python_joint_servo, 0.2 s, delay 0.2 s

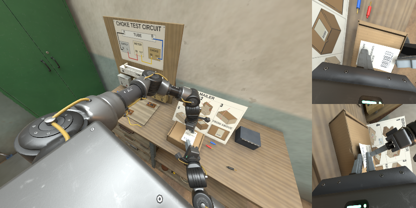R joints 24 14 -90 103 48 -42 -61, 452 63 109, 78 49 -38, 42 4 91, 12. L joints 78 16 -103 79 -57 -3 67, 554 73 100, 3 -26 -97, -100 -9 0, 0. Torso joints 873. Base. Camera 113 49 750, 55 43 -72, 62 -79 0
right.servo_j([0.426, 0.249, -1.578, 1.806, 0.843, -0.726, -1.064])
right.gripper.move(0.012)
left.servo_j([1.357, 0.279, -1.802, 1.377, -1.003, -0.048, 1.169])
left.gripper.move(0.000)
torso.move(0.873)
base.move(0.000, 0.000, 0.000)

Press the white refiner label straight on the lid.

right.servo_j([0.416, 0.360, -1.601, 1.972, 0.913, -0.746, -1.137])
right.gripper.move(0.030)
left.servo_j([1.361, 0.306, -1.784, 1.486, -1.026, -0.096, 1.235])
torso.move(0.874)
